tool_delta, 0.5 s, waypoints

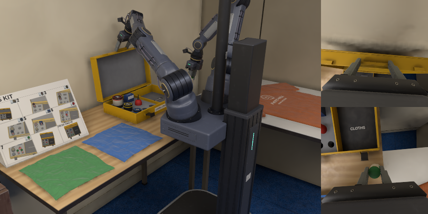R 183 605 1904, -17 97 14, 63 0 78, 32. L -231 441 1992, -41 85 33, 63 0 78, 80. Base. Camera 778, 0 38 92, 100 0 0

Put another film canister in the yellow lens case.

R500500500500500500497 L505500506500500500519 B500500500
